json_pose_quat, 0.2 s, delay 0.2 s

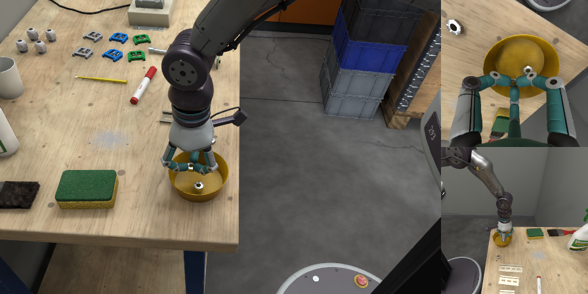R 489 -78 37, -1 0 -100, 10 100 0, 11, tips 0 -13 110, 9 5 110, -12 7 110. Camera 444 342 544, -1 -68 -73, -100 -4 5
{"arm": {"position": [0.489, -0.078, 0.037], "rotation": [0.003, -0.048, -0.999, 0.000], "gripper": 0.011, "thumb": [0.000, -0.013, 0.110], "index": [0.009, 0.005, 0.110], "middle": [-0.012, 0.007, 0.110]}}

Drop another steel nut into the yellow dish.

{"arm": {"position": [0.489, -0.078, 0.034], "gripper": 0.020, "thumb": [0.000, -0.018, 0.110], "index": [0.013, 0.007, 0.110], "middle": [-0.016, 0.009, 0.110]}}
